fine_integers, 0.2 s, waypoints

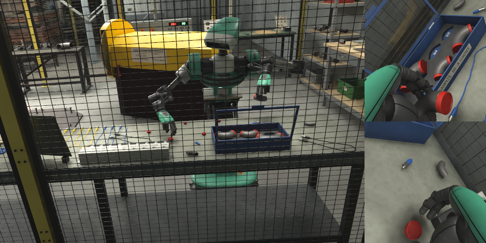R 581 -383 51, 0 1 -100, 80 60 1, 44, tips 15 17 124, 24 76 125, 6 76 125, -10 40 66, -21 39 60. L 469 171 199, 1 1 -100, -91 42 0, 25, tips 14 -30 123, 25 -69 125, 6 -71 126, -10 -43 56, -22 -42 51. Base. Camera 2184 -276 809, -92 -2 -40, 1 100 -6
58084,-38259,5077,14049,28087,130,4360,1523,1729,12424,2394,7602,12526,606,7577,12523,-982,4018,6617,-2111,3936,5973,46875,17108,19919,-16928,26355,75,2483,1440,-3016,12330,2541,-6932,12542,560,-7067,12619,-1005,-4316,5573,-2188,-4164,5085,0,0,0

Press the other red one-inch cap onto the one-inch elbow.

57991,-38187,1652,14041,28100,192,4404,1538,1683,12422,2391,7606,12524,601,7637,12512,-987,4021,6585,-2090,3937,5989,46859,17097,19932,-17065,26434,41,1045,1916,-6490,10688,2147,-5155,12023,533,-5244,11852,-1021,-4344,5556,-2135,-4132,5116,-3,32,-2
